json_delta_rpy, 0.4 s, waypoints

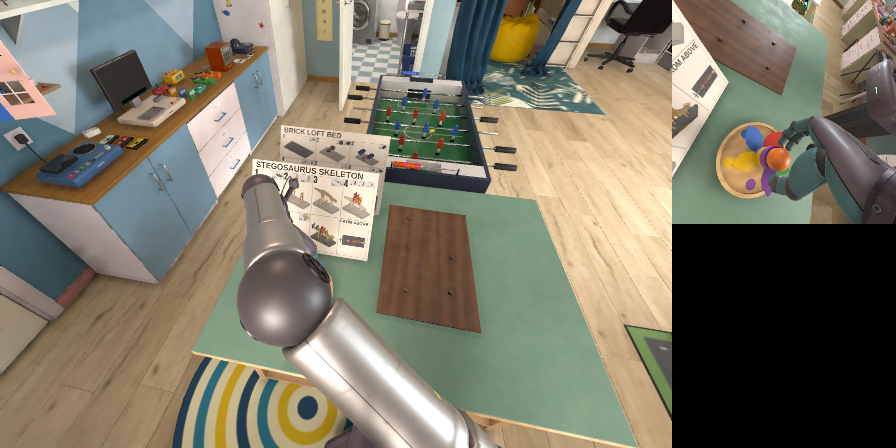R 389 433 182, 2 26 -96, -7 -96 -27, 46, tips 15 16 124, 24 77 125, 6 77 126, -10 41 65, -22 39 59. Base. Camera 4 174 811, 63 24 -74, 36 -93 0

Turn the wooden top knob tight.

{"arm": {"position": {"x": 1.2, "y": 1.2, "z": 0.7}, "rotation": {"roll": -0.5, "pitch": 0.0, "yaw": 57.1}, "thumb": {"thumb_x": -0.1, "thumb_y": 0.1, "thumb_z": 0.0}, "index": {"index_x": 0.3, "index_y": 0.4, "index_z": 0.6}, "middle": {"middle_x": 0.0, "middle_y": -0.1, "middle_z": 0.0}, "ring": {"ring_x": 0.0, "ring_y": -1.0, "ring_z": 1.0}, "little": {"little_x": 0.0, "little_y": -0.1, "little_z": -0.1}}, "base": {"forward": 0.0, "left": -0.1, "turn_left": 0.0}}
